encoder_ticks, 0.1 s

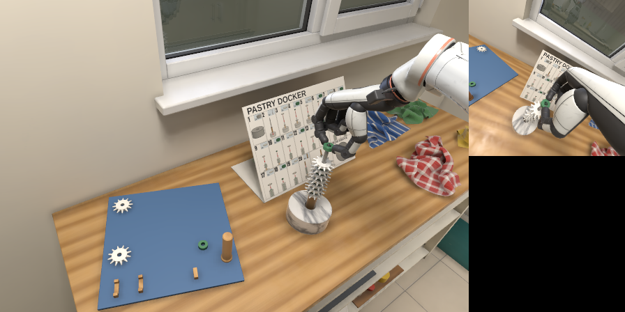R joints 34 16 86 14 68 -71, 630 -236 263, -5 12 -99, 99 14 -3, 9, tips 24 45 154, 25 86 157, 9 63 96, -14 59 85, -30 57 77. Torso joints 453. Base. Camera 165 193 725, 71 -28 -65, -33 -94 4
2435,2232,3027,2207,2827,1237,9,24,45,154,25,86,157,9,63,96,-14,59,85,-30,57,77,453,0,0,2048

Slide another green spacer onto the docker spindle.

2435,2233,3036,2215,2816,1234,5,25,47,153,25,83,155,9,63,96,-14,59,85,-30,58,76,453,0,0,2048
